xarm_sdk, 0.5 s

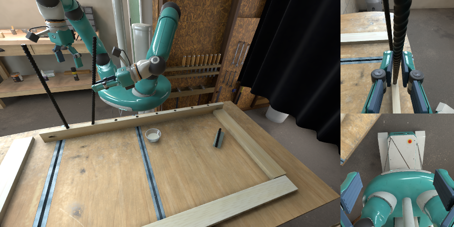R 437 37 254, 0 0 -100, 0 -100 0, 96. L 483 227 227, 61 -73 -31, -77 -63 -2, 12. Camera 830 672 514, -72 -30 -62, -43 90 6
right.set_servo_cartesian([437.0, 37.5, 254.2, 180.0, 0.1, 0.0])
right.set_gripper_position(850)
left.set_servo_cartesian([483.5, 226.8, 227.3, -176.8, -72.0, -53.7])
left.set_gripper_position(106)

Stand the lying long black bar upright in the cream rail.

right.set_servo_cartesian([437.2, 37.6, 254.2, 180.0, 0.0, 0.0])
left.set_servo_cartesian([513.4, 197.7, 233.1, -179.8, -60.4, -50.6])
left.set_gripper_position(0)
